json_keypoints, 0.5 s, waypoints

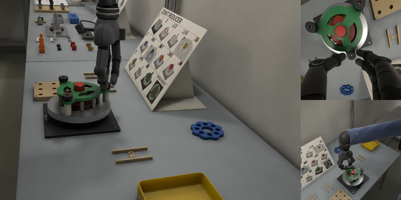R 558 -507 119, 1 0 -100, 69 73 0, 27, tips 0 -26 176, 15 24 178, -15 24 178. Base. Camera 140 -1259 450, 56 72 -41, 81 -58 8
{"arm": {"points": [557.0, -507.2, 238.8, 541.6, -524.3, 118.7, 574.0, -490.1, 118.9], "thumb": [0.0, -25.6, 176.5], "index": [15.2, 24.0, 178.0], "middle": [-15.2, 24.2, 178.2]}, "base": [0.0, 0.0, 0.000]}

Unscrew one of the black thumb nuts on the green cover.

{"arm": {"points": [556.3, -504.6, 238.7, 535.7, -501.5, 118.6, 577.5, -507.1, 118.7], "thumb": [0.0, -22.1, 176.5], "index": [15.2, 20.4, 178.0], "middle": [-15.2, 20.2, 178.1]}, "base": [0.0, 0.1, 0.000]}
